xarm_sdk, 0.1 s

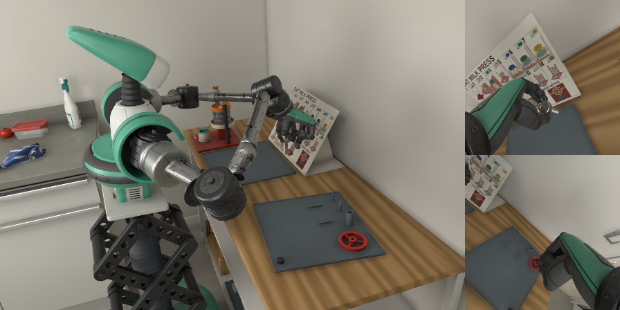R 458 -285 324, -2 -2 -100, 100 1 -2, 0, tips 21 44 80, 17 46 124, 6 44 74, -10 40 66, -23 39 60. L 632 111 152, 0 0 -100, -100 -6 0, 23, tips 15 -27 124, 23 -65 125, 5 -65 126, -10 -43 56, -22 -42 51. Base. Camera -63 -1178 816, 30 85 -44, 93 -37 -8
right.set_servo_cartesian([457.6, -284.6, 324.3, -179.0, 1.3, 90.4])
right.set_gripper_position(0)
right.move_thumb(20.7, 44.0, 80.2)
right.move_index(17.4, 46.5, 124.1)
right.move_middle(6.3, 43.6, 74.1)
right.move_ring(-10.3, 40.5, 66.4)
right.move_little(-22.6, 39.0, 60.2)
left.set_servo_cartesian([631.5, 111.2, 151.8, 179.8, 0.0, -86.4])
left.set_gripper_position(201)
left.move_thumb(14.6, -27.3, 124.2)
left.move_index(23.3, -65.3, 125.0)
left.move_middle(5.5, -64.7, 125.7)
left.move_ring(-10.0, -43.3, 55.8)
left.move_little(-21.8, -41.7, 51.0)
base.move(0.0, 0.0, 0.0)

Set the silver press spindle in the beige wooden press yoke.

right.set_servo_cartesian([456.8, -286.9, 324.1, -179.1, 1.2, 90.4])
right.move_thumb(20.7, 44.1, 79.8)
right.move_index(16.6, 48.5, 125.0)
right.move_middle(6.2, 43.5, 74.4)
right.move_ring(-10.3, 40.2, 66.5)
right.move_little(-22.4, 38.5, 60.4)
left.set_servo_cartesian([630.9, 109.3, 152.8, 179.9, 0.1, -86.4])
left.set_gripper_position(70)
left.move_thumb(14.6, -41.2, 120.4)
left.move_index(22.5, -59.5, 123.4)
left.move_middle(5.4, -56.8, 122.7)
left.move_ring(-10.1, -43.5, 55.6)
left.move_little(-21.4, -41.7, 51.0)
base.move(2.2, 50.8, 1.2)
